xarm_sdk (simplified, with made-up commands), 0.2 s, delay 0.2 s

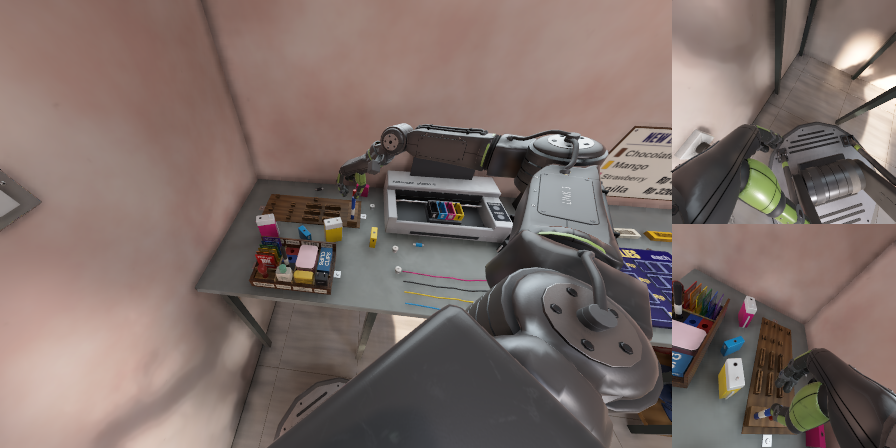R 519 -377 965, 0 2 -100, 87 50 1, 21, tips 14 29 125, 24 64 125, 7 65 125, -10 40 66, -22 39 60. L 109 186 631, -40 -54 -74, -85 -8 52, 96, tips 15 12 123, 21 -106 124, 4 -106 125, -13 -107 122, -28 -104 102. Base. Head -33 48. Camera 86 -45 1421, 57 -36 -74, -54 -84 0
right.set_servo_cartesian([519.1, -377.1, 964.7, 179.7, -1.0, 119.9])
right.set_gripper_position(184)
right.move_thumb(14.5, 28.8, 124.7)
right.move_index(23.5, 64.2, 125.3)
right.move_middle(6.7, 64.9, 125.1)
right.move_ring(-9.7, 40.1, 65.8)
right.move_little(-21.7, 39.2, 59.7)
left.set_servo_cartesian([109.3, 186.0, 631.5, 144.9, -25.4, -67.9])
left.set_gripper_position(850)
left.move_thumb(15.0, 12.0, 123.1)
left.move_index(21.1, -105.7, 124.2)
left.move_middle(4.0, -106.2, 125.3)
left.move_ring(-12.6, -106.9, 121.5)
left.move_little(-28.2, -104.4, 102.2)
base.move(0.0, 0.0, 0.0)
head.move(-32.7, 47.8)

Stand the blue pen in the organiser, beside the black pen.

right.set_servo_cartesian([525.1, -399.6, 965.2, 179.4, -0.3, 120.1])
right.set_gripper_position(182)
right.move_thumb(14.6, 28.8, 124.8)
right.move_index(23.5, 64.1, 125.3)
right.move_middle(6.7, 64.2, 125.0)
right.move_ring(-9.7, 40.0, 65.8)
right.move_little(-21.5, 39.2, 59.7)
left.set_servo_cartesian([109.2, 186.4, 631.5, 144.8, -25.4, -67.8])
